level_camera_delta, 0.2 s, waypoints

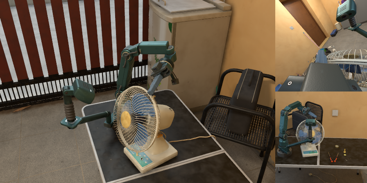R 50 542 832, -40 18 -90, -64 64 41, 0. Camera 947, 0 55 84, 100 0 0

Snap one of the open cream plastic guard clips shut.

R509511509500500500501
